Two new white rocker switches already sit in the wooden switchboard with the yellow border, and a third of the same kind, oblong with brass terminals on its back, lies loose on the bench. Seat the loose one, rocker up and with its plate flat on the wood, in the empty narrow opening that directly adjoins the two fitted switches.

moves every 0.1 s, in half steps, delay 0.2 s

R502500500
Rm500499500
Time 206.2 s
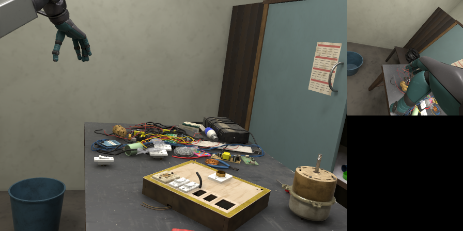C513 R415525549500600500551500586093t515490622i521603619m504605623r487605619l472601598e396486502

Ri498500500m500485501r500493502l500498501
Ri496500500m500461494r500464501l501481507
Ri495500500m501442477r501442485l504457503
Rm502449466r503439464l509440482
Rm502470470r504461461l509451468
Ri499500500r503483472l507474470
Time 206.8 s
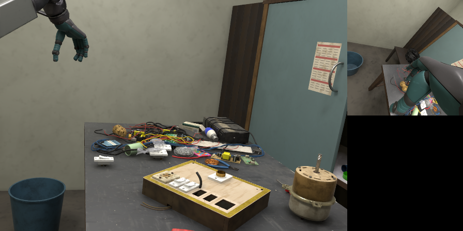C513 R415525549500600500551500586075t515490622i517603619m505556611r487559615l474571605e395486502

Rm501497493l503492483
Rr500499494
R511508488500504500500t500502500i500499500m500499499l501499497
R523518470500512500500t500511502i500491503m500499498r500499497l501500497
R538528451498518500500t500502500i500499500m500499500r500500499l501500500
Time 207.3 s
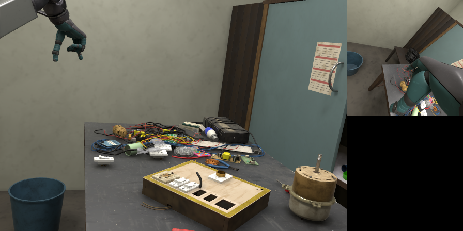C513 R415525549500600500552500586065t515490622i516603619m506537587r491531579l481532572e395486502

R547538437498524500500t500507501i500495501m500500499r500500499l501500500
R553544428498526500500t500496499i500503499m500500501
R556544425497528497500
R556544427497528497500
R556544427496528499500
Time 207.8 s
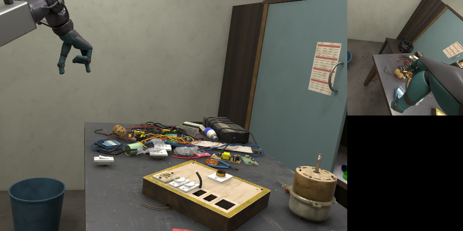C513 R426534534501600499567500574057t515495623i516599620m506536586r491531578l482532570e399494492

R556544427496528499500
R553544428496528499500
R554544426497528497500
R556546427497528497500
R555550428497528497500
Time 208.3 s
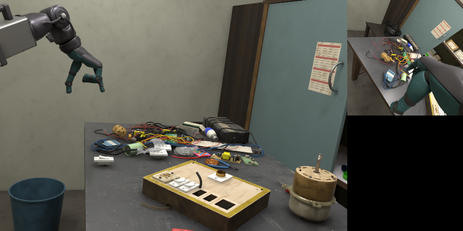C513 R440546514501600497584501554061t515493622i516601619m506536587r491531578l482532570e406504479

R552552432496528499500
R550558435496528499500
R547564439497528497500
R538574449497522497500
R529580463
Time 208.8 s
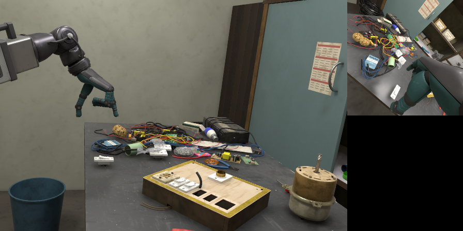C513 R454560495501600494595501531061t515493622i516601619m506536587r491531578l482532570e413516468

R517574477
R506558491
R502536498
hold
hold
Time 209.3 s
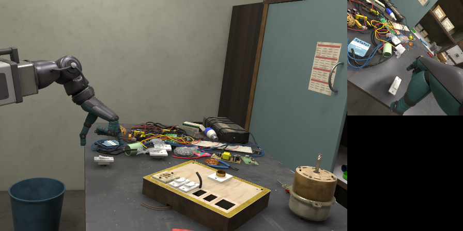C513 R459578488502600493597500524061t515493622i516601619m506536587r491531578l482532570e416531462

hold
hold
R504518501t500502500i500501500
R508534500t500505500i500498501
R510540500t500508500i500494502
R508538502500502500500t500510500i499491503
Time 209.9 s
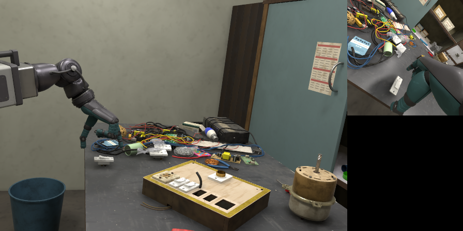C513 R459580488502600493597500524061t515493622i516601619m506536587r491531578l482532570e416534462

R504528501t500511500i499490502
R502516500t500511500i500490502
R502506500t500510500i500489502
Rt500507500i500491501
Rt500505500i500491501
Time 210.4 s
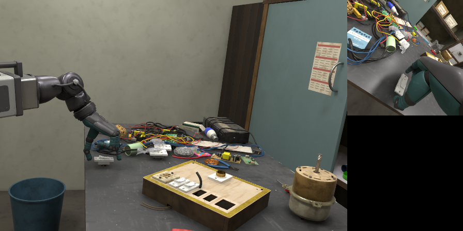C513 R461588488502600493597500523041t515507622i515590622m506536587r491531578l482532570e417540462

Rt500504500i500496500
Rt500495500i500499500
R500502500t500500499i500495500m500499497r500499497l501500498
Rt500502499i500494500m500498496r500499496l502499496
Rt500505500i500493500m500498496r500499496
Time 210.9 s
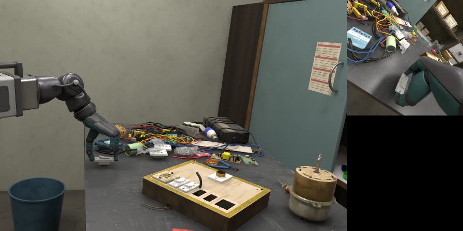C513 R461589488502600493597500523033t515511622i515581623m506536587r491531578l482532570e417540462

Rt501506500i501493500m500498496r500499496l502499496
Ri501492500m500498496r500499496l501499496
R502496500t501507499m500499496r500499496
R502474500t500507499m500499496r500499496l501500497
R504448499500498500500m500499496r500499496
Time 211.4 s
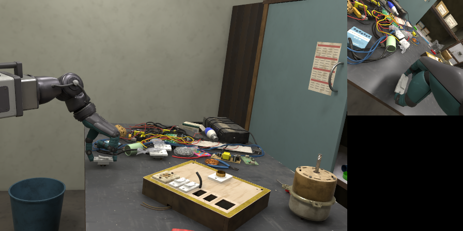C513 R461589487502600493597500523030t515511622i516578623m507533580r491530573l483530563e417540462

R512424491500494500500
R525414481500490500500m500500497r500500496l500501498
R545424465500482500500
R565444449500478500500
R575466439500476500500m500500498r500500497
